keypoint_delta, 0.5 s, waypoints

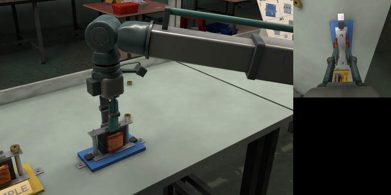R -94 409 691, 0 100 0, 58 0 -81, 22. Base. Camera 1303, 0 44 90, 100 0 0

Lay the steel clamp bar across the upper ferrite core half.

R500500500494500509507500491 B500500500
